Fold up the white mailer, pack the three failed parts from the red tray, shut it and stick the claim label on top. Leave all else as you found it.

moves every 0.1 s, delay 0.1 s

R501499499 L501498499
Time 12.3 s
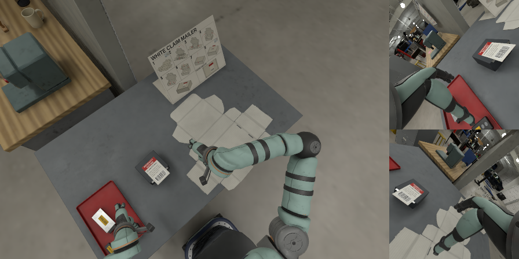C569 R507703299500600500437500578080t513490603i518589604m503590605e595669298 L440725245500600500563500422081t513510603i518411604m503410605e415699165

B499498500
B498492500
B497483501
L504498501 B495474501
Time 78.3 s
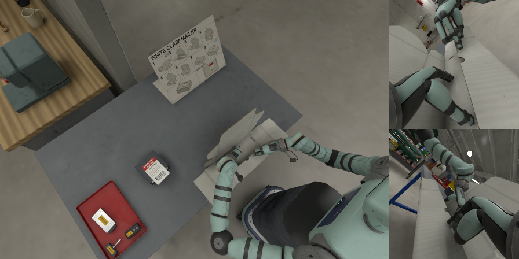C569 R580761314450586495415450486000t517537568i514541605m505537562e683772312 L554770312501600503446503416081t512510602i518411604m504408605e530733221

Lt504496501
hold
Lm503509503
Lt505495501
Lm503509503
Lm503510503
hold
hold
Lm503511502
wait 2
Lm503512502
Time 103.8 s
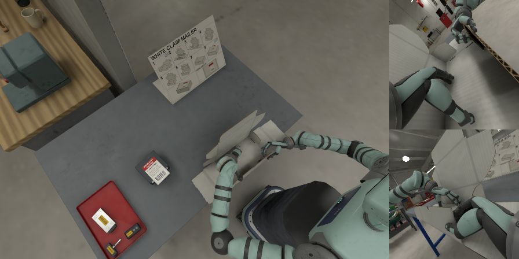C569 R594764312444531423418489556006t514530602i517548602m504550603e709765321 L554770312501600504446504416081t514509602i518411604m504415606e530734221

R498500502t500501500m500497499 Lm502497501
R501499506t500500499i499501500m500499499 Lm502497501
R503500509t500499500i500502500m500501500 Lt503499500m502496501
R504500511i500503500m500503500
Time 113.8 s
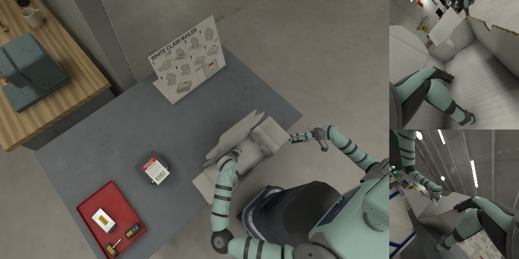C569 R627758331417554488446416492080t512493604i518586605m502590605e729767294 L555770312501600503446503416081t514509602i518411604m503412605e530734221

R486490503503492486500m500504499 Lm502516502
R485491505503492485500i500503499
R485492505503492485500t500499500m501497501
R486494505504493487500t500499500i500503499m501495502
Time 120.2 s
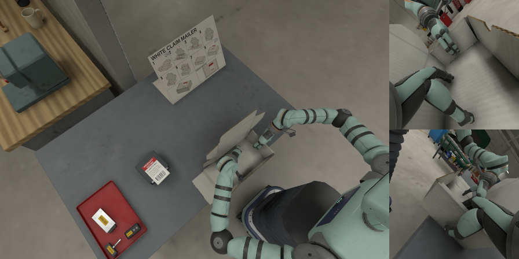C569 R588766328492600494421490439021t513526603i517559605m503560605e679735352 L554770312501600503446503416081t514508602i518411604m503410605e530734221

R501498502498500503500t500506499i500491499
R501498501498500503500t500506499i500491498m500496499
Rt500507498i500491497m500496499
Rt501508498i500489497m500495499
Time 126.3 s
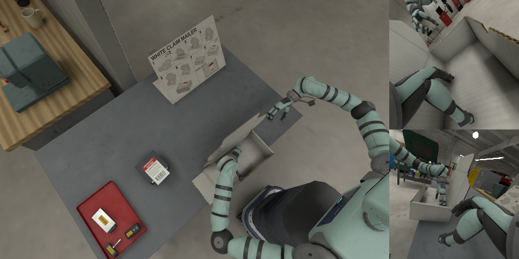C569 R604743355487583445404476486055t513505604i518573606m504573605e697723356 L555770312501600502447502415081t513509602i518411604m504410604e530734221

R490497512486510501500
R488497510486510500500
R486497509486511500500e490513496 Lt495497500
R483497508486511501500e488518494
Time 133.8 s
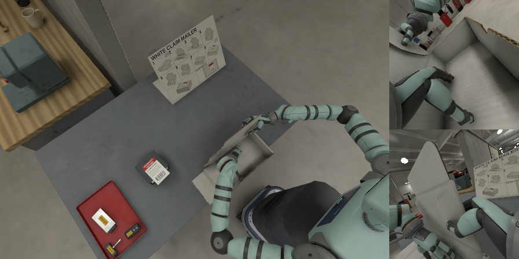C569 R567737335442532425419487557007t514535600i518553603m504555602e684730354 L554770312501600503446503416081t513508602i518411604m504410606e530734221

R495500499t501519491i499480492 Lm502507501
R495501499t502521490m500496500
R495502499t501519492i502484495m500497500 Lm503506501
Rt501514494i504487496m500499500 Lm503506502
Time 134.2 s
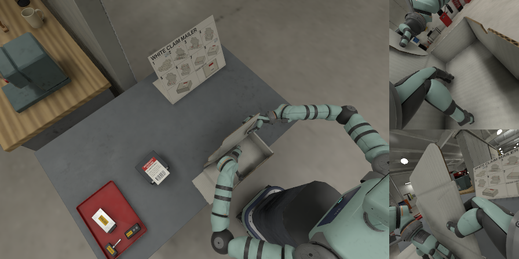C569 R566737336442531425419487557004t513534602i514551603m504550602e683731354 L555770312501600503446503416081t513509602i518411604m503411605e530734221

Rt500509497i502491497m500501500
R497501496t499503499i499496499m500501500
R499500496t499500500i497500499
R502500496t499500499i498501499m500501500 Lm503505502
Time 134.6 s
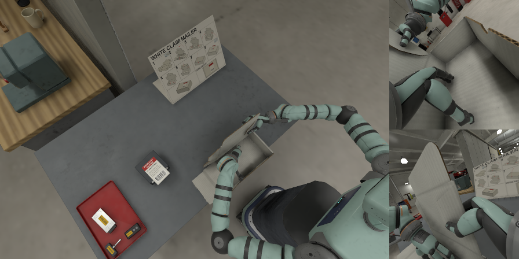C569 R566737336442531425419487557006t514532602i516552604m504551602e683731354 L555770312501600503446503416081t513509602i518411604m503411605e530734221

R505500497t499499499i499502499m500502500
R508499500t499498500i499502500m500503500
R510499502t499492501i499505501m500506501
R512498504t499482501i500514501m500514501
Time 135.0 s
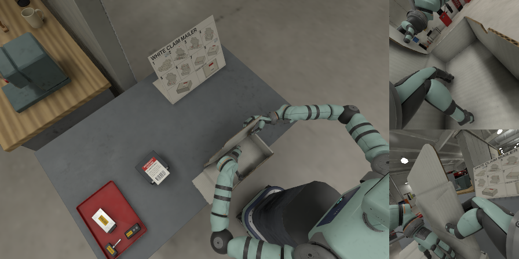C569 R568737335442532425419487557014t513529602i514557604m504555603e685730354 L554770312501600502446502416081t513508602i518411604m504410605e530734221

R513499505t500474501i501522500m500522501 Lm502507503
R512499507t500474500i501517500m500515501
R512499509t500486500i502506500m500506501
R512499512t500499501i503497501
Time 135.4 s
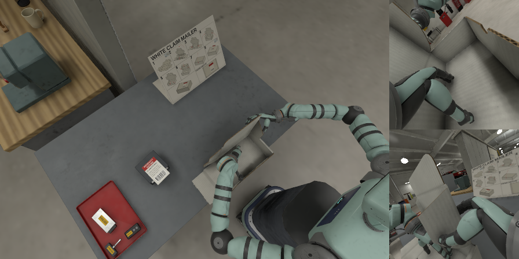C569 R574736338442532425419487557062t513501604i515577605m503574604e691731354 L554770312501600503446503416081t513508602i518411604m504410605e530734221

R513500514t500505501
R516500516t500505500
R516499515
R510499509 Lm502507502
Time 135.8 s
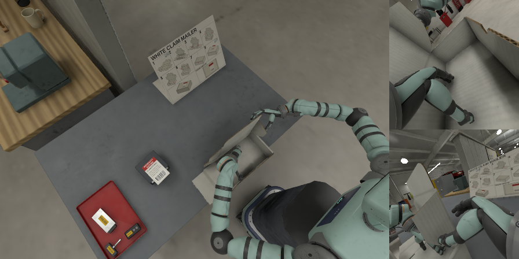C569 R581736345442532425419487557056t512505604i518573606m503574605e696733352 L554770312501600503446503416081t513508602i518411604m504410606e530734221

hold
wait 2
R499500500 Lm502506501
hold
Ri500501499
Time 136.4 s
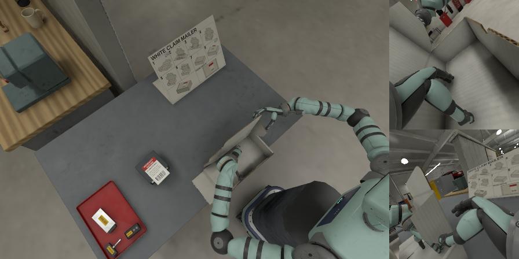C569 R583736346442532425419487557056t513505604i518573606m503574605e698734352 L554770312501600503446503416081t513508602i518411604m503410605e530734221

R506488496503498500500t500494500i500506499m500506500 L499503498
R518471490509496500500t500488500i500512500m500512500 L499489498t496496502m502507502
R524462484513494499500t500485499i500514499m500515500 L498481489499498497500t500487503i500506501m500509501
R523461478515492497500 L496482473501494491500t503483502i500511501m499510499
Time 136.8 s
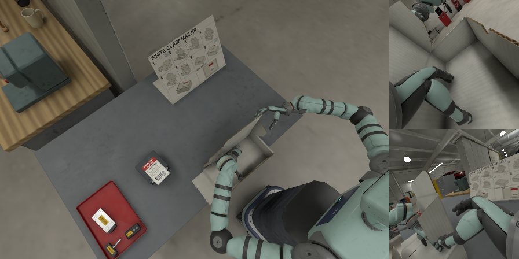C569 R586731345444536425417484554068t512499604i518580606m503579605e702729353 L554769312501600501446502416081t510506603i518411604m505414606e530733221

R517468475516492495500 L491488466501491487500t503488500i500512500m499509499
R509477474516493494500 L486489468500490486500t502493499i500511500m499511499
R502486475515494493500 L481488472498490485500t501500499i500511500m499510500
R497494476515494492500 L477487476498490486500t500498500i500506500m500505500
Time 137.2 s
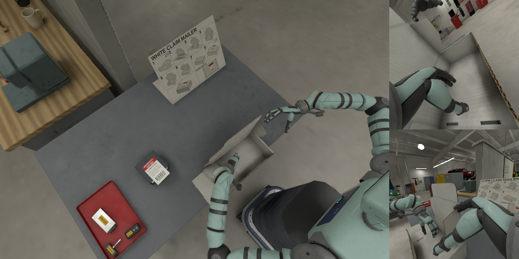C569 R594718335455557431411478540080t512489603i518587605m503590605e707712356 L551762300517598504458511410053t513491605i518425605m504426605e527730206

R494501477515495492500e480478506 L475485480497490486500i500505500m500504500
R491507477515496491500 L473484482496490486500t500490500i500505500
R488514478515498491500 L471484484496490487500t502477495i500514498m500507498
R485520480516499491500 L470483488496490487500t500495500i500504500m500503500
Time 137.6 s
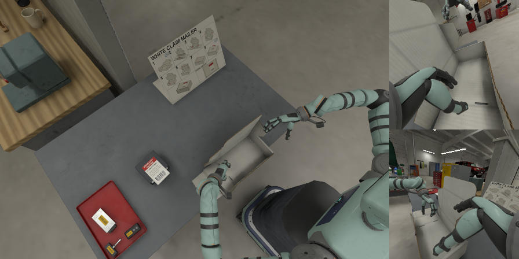C569 R592720325468576444406482529080t512489603i518587605m503590605e699702359 L540756290538593504475514404042t513487605i518433605m503433605e526725195

R483526483516499490500 L469483491496490487500t499508501i500496501m500499501
R481532486515500490500 L468484494496489487500t499513502i500492501
R481537488515501491500 L468485497495489487500
R481540490516502492500 L468486499495490488500m500499500
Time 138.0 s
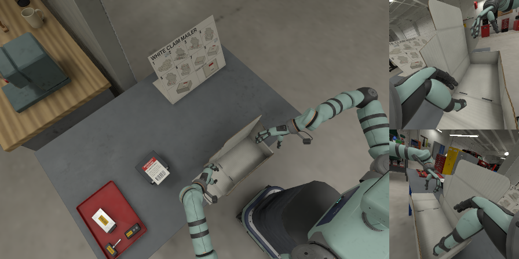C569 R584732318482591463403490524080t512489603i518587605m503590605e682701360 L526748286555583506494512401038t512485605i518435606m503434605e525721193

R481542493515503492500 L470488502495490488500
R482545495514503492500 L471489505496490488500
R483546498514503493500 L473492508496490488500e499505525
R484547500514504494500 L475495511496489488500e500509528
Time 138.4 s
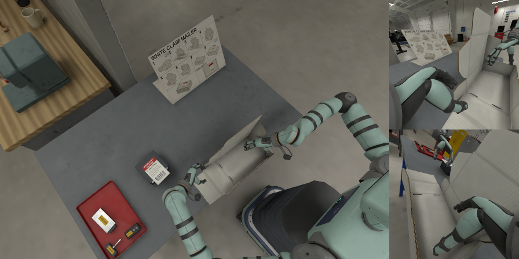C569 R576752315493599485403497526080t512489603i518587605m503590605e664707357 L512743287569571511511504401042t513488605i518433605m503433606e524718199

R490534501510503496500 L479499514496489488500e502509530
R497514500 L484504517497489488500e503510531
R502502500501500500500 L491510522498488488500e506514529
L499518526499488488500e509520528
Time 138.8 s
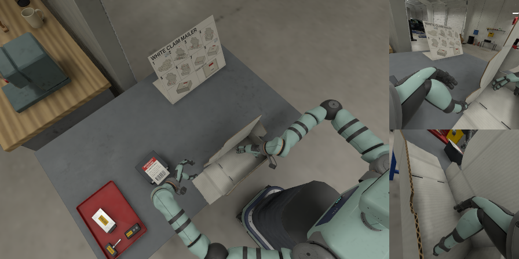C569 R570766316499600500404499529080t512489603i518587605m503590605e655714352 L502742293580557519527495404042t513488605i518433605m503433606e524722211

L507525528500488489500e512524522
L515531530501489491500e514526514
R501499499 L521534528502490493500
L525535526503491494500
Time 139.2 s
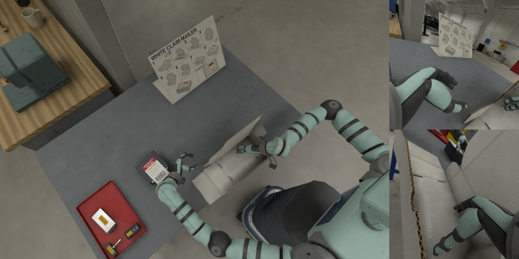C569 R571766316499600500404499529080t512489603i518587605m503590605e655714352 L503752306584542533541489410042t513488605i518433605m503433606e529731219

L520524518503493497500
L511510507501497499500
hold
hold
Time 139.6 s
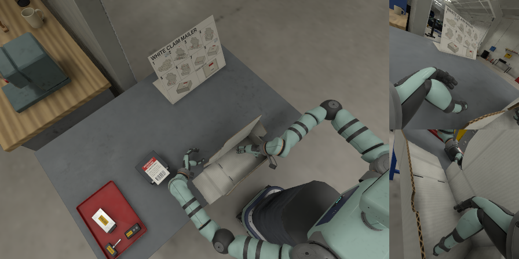C569 R571766316499600500404499529080t512489603i518587605m503590605e655714352 L510763314583536542549489413042t513488605i518433605m503433606e533740220

hold
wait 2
R503499500 L503498500
hold
hold
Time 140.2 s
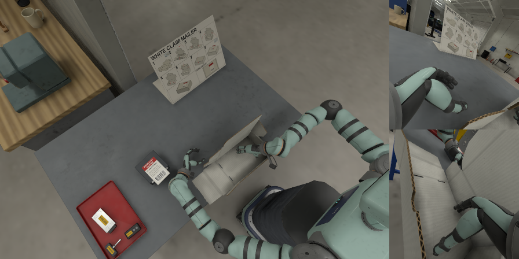C569 R571766316499600500404499529080t512489603i518587605m503590605e655714352 L511763314583536542549488414042t513488605i518433605m503433606e534741220

hold
R501510499
R502519499 L503498499
R502516500 L511498496
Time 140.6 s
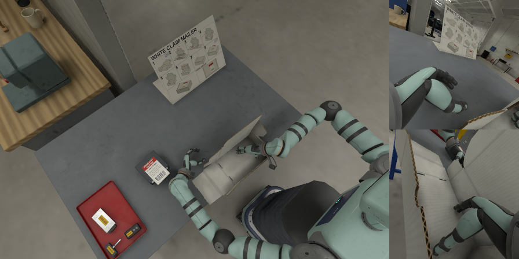C569 R571770316499600500404499529080t512489603i518587605m503590605e655715352 L511763314583536542549488414042t513488605i518433605m503433606e534741220

R502511500500501500500 L518498491
R501511500 L516499486
Ri500503499 L512499484500500500500
Rt502501501m501499502 L513499485
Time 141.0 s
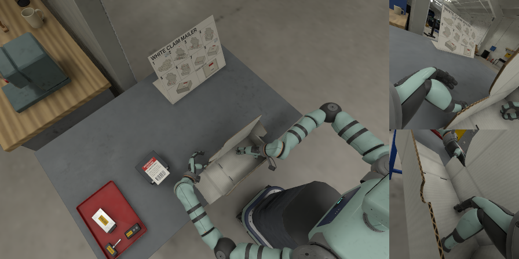C569 R571771316497600501405497530080t511488603i517587605m503590604e655718351 L517762309583536543549489414042t513488605i518433605m503433606e534743212

Rt502502501i501503499 L516499487
L520498490t500502500
Rt502503501i500499500 L522498495t500504500
Ri500499500m500500502 L523498501t500505500
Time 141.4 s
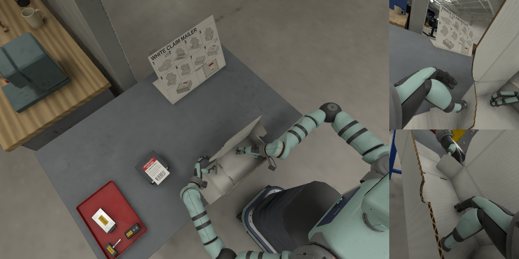C569 R571771316497600501405496530080t512488603i518590604m503590604e655718351 L525762304583537543550489414040t513485604i518433605m503433606e536746202

Rt503503501m500500503 L522498506
Rt503504502 L520499511t500504500
L518499515
L513499519
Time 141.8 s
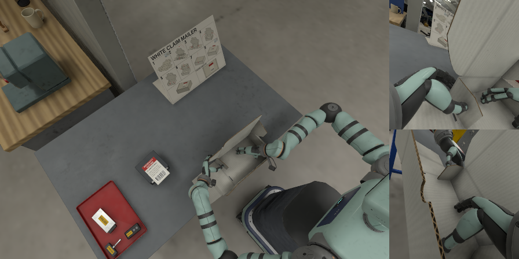C569 R571770316496600502405496530080t512488603i518589604m503590605e655718351 L534762307583536542549489414044t512490604i518433605m503433606e537747200

Rt503504501 L508499521t501500500
L504499518t501499500
L501500514
Rt504505502 L500500511t501498500
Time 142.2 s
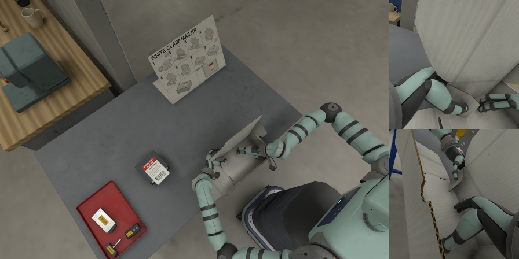C569 R571770316496600502405496530080t512488603i518589604m503590606e656718351 L538762315583536542549489413045t512491604i518433605m503433606e537748207

L498499508
Rm501500501 Lt501497500
L499499502
Lt501496500
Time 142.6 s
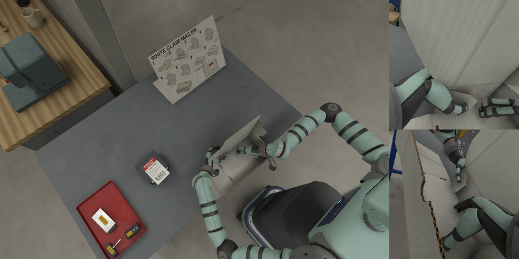C569 R571770316496600502405496530080t512489603i518589604m503590605e656718351 L537762317583536542549489414044t513490604i518433605m503433606e537748210

Rt504505501 L500499500
L501499493
Rt504506502 L501499486
L498499482
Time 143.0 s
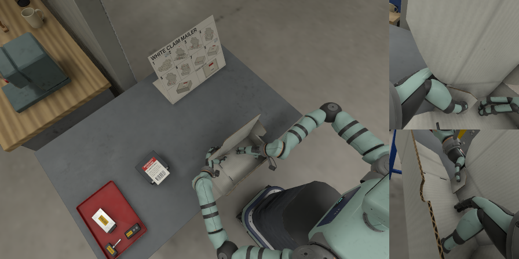C569 R571770316496600501405496530080t513488603i518589604m504590605e656718351 L538762315583536543549489414042t513488604i518433605m503433606e537748208

R501511500 L494499481
Rm500499502 L490500482
L488500485
L486500489t500501500
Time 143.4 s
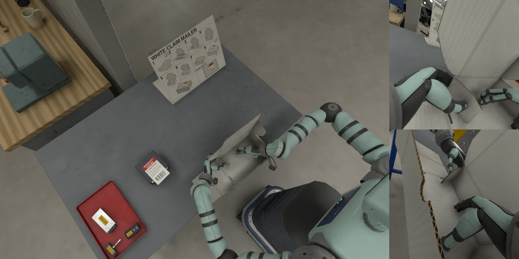C569 R571770316497600502405496530080t513489603i518589604m504590605e656718351 L535762307583536543549489414041t513487604i518433605m503433606e537748201

L485500492
L483500491
Rm499498501 L484498487501501500500
L496491475504502499500
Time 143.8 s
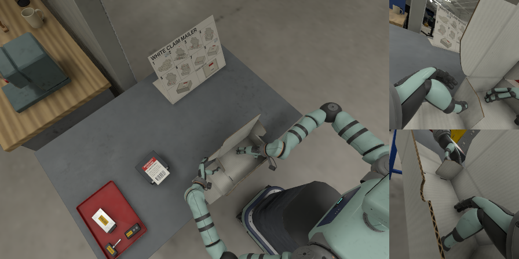C569 R571770316496600502405496530080t513489603i518589604m504590605e656718351 L528762302583536543549489414042t513488604i518433605m503433606e536746199

L510484463507503497500
L517481458507504498500
Rt503507502 L519481458506504499500
L521482459506505500500
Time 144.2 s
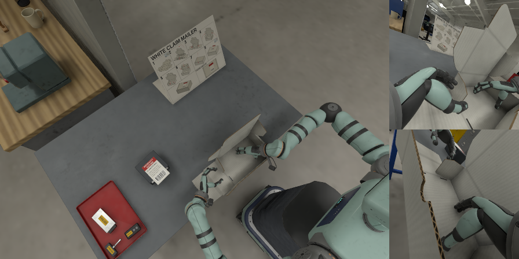C569 R571770316497600501404496529080t513489603i518589604m503590605e656718351 L532755286585531542545496411042t513488604i518433605m503433606e539747185

L522484459506505501500
Rm500498502 L523487459506505502500
L525491459505505503500
L527500461505505504500
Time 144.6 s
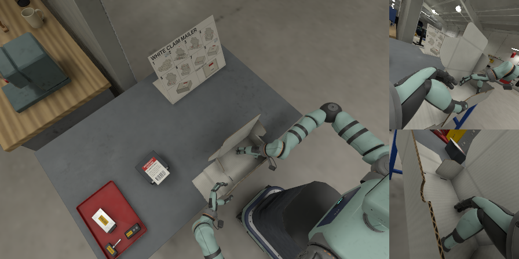C569 R571770316497600501404497529080t513489603i518589604m503590605e656718351 L542749267586531540540506409042t513488604i518433605m503433606e547745167

L527511466505505505500
L521526480504504505500
Rm500497502 L514536495504503505500
L508525501
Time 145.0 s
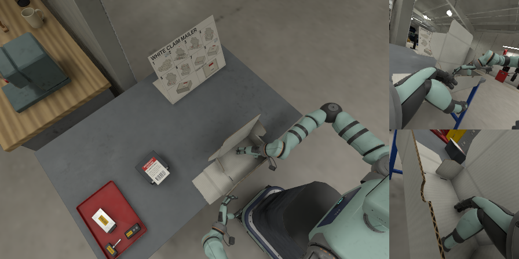C569 R571770316497600501405497530080t513489603i518589604m503591605e656718351 L552757255586535538535515407042t513488604i518433605m503433606e560747156

L503508501
Rt504507502 L500501501
Rt504508502
Rm500497502
hold
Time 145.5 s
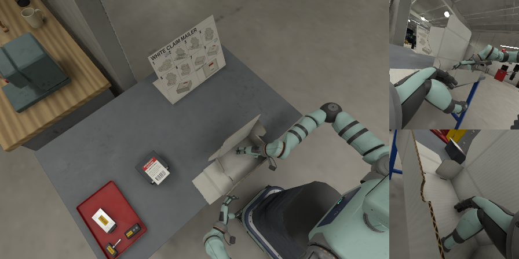C569 R571770316497600501405496529080t513489603i518589604m503590605e656718351 L554762255586536537533517407042t513488604i518433605m503433606e563751157

L499500501
Rt504508501 L498500501
Rt504507501m500496502
Rt504506501 L499499501
Rt504505501
Rt503504500
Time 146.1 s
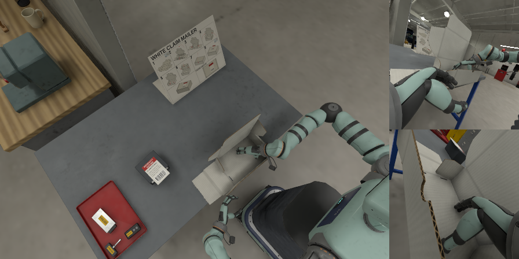C569 R571770316497600501404497529080t513490603i518589604m503591605e656718351 L553762256586536537533517407042t513488604i518433605m503433606e563751158

hold
Rm500495501
Rm500494502 L499500501
L495500510
L489499521
L485498523
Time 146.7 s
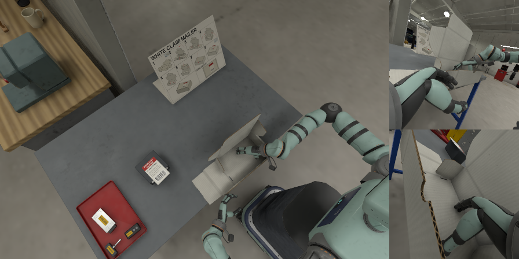C569 R571770316497600501404497529080t513489602i518589604m503591605e655718351 L552762259586536537533517407042t513488604i518433605m503433606e561752159

L485498519
L487499519
Rm500493502 L489499521
L494498523
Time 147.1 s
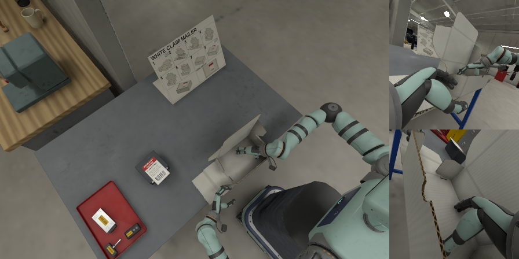C569 R571770316497600501404497529080t513489602i518589604m503591605e655718351 L545761268586535537533517407042t513488604i518433605m503434605e555753168

L500498524m500498500
L506499524
L510499522
L515499518
